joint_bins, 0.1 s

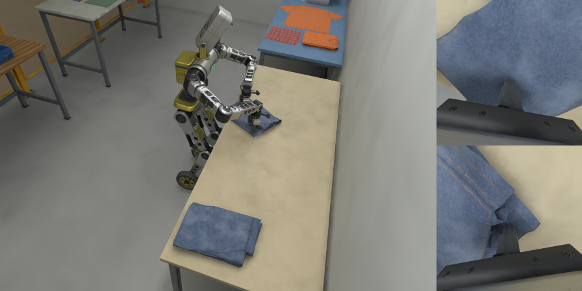R joints 76 33 -96 92 -102 77 35, 457 -131 821, 1 1 -100, 44 -90 0, 0. L joints 66 28 -90 112 -114 88 102, 347 59 826, 1 -1 -100, 29 -96 1, 0. Torso joints 408. Base. Camera 630 -1663 2205, -18 67 -72, 95 30 4

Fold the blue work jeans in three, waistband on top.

128 128 128 128 128 128 128 0 128 128 128 128 128 128 128 1 128 128 128 128
